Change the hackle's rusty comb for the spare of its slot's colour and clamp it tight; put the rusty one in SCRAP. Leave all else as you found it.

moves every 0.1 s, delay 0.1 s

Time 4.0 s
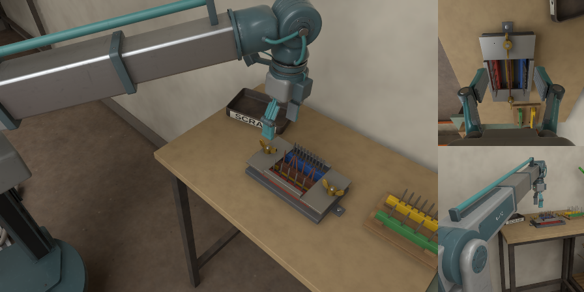C545 R527619385500600500571500570069e502567382

hold
R496502498500500500483
R493504496500500500465
R490507495
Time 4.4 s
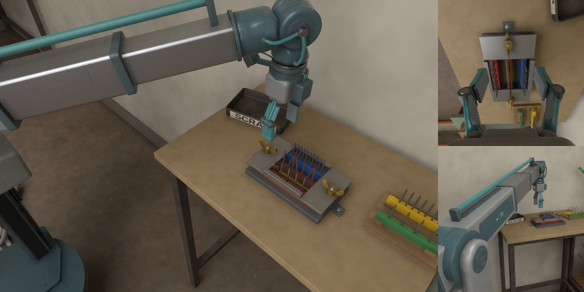C545 R527620385500600500571500570069e502567381

R490509494500500500460
R490512494500500500460
R490514494500500500460
R490521495500500500462
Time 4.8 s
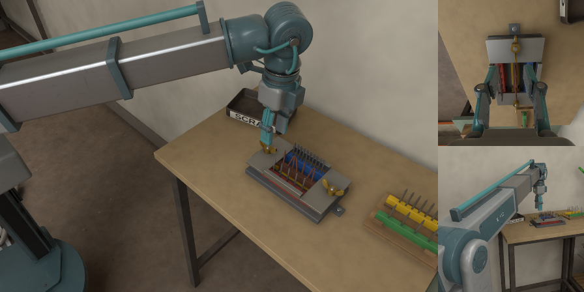C545 R523623383500600500571500570031e499569380

R491527495
R493530497
R496527498
R499519500
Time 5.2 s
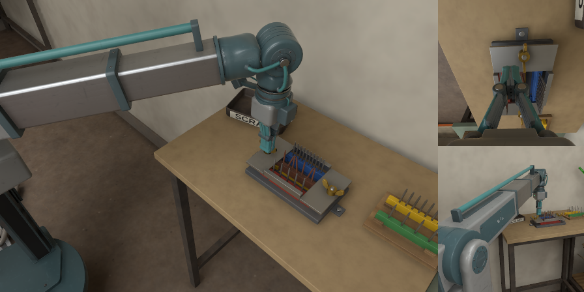C545 R520633381500600500571500570000e495578378

R500510500
hold
hold
hold
